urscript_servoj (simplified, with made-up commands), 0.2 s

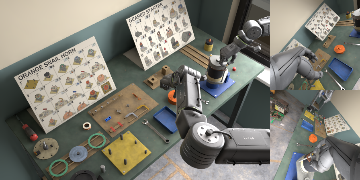R joints 99 49 -110 99 107 -42 -24, 530 -141 181, 0 -3 -100, 42 91 -3, 0, tips 15 30 89, 17 48 92, 6 37 58, -8 34 52, -17 34 47. L joints 124 61 -124 114 79 -50 43, 532 238 272, 0 0 -100, -97 26 0, 37, tips 13 -14 105, 20 -64 105, 6 -64 106, -8 -34 55, -18 -32 50. Torso joints 770. Base. Camera 23 863 1164, 51 -43 -74, -66 -75 -1
right: servoj([1.7233, 0.8515, -1.9272, 1.7359, 1.8596, -0.7321, -0.4102])
right: rq_move(255)
right: set_thumb([0.015, 0.030, 0.089])
right: set_index([0.017, 0.048, 0.092])
right: set_middle([0.006, 0.037, 0.058])
right: set_ring([-0.008, 0.034, 0.052])
right: set_little([-0.017, 0.034, 0.047])
left: servoj([2.1615, 1.0609, -2.1647, 1.9837, 1.3740, -0.8808, 0.7432])
left: rq_move(139)
left: set_thumb([0.013, -0.014, 0.105])
left: set_index([0.020, -0.064, 0.105])
left: set_middle([0.006, -0.064, 0.106])
left: set_ring([-0.008, -0.034, 0.055])
left: set_little([-0.018, -0.032, 0.050])
set_torso([0.770])
set_base([0.000, 0.000, 0.0000])

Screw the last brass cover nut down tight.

right: servoj([1.8827, 0.8474, -2.1143, 1.8954, 1.4278, -0.6163, 0.3790])
right: set_thumb([0.016, 0.037, 0.086])
right: set_index([0.017, 0.037, 0.086])
right: set_middle([0.006, 0.037, 0.056])
right: set_ring([-0.008, 0.034, 0.051])
right: set_little([-0.018, 0.033, 0.046])
left: servoj([2.1731, 1.0593, -2.1590, 1.9805, 1.3901, -0.8919, 0.7344])
left: set_thumb([0.014, -0.015, 0.105])
left: set_little([-0.018, -0.032, 0.049])
set_torso([0.764])
set_base([0.000, 0.000, -0.0001])
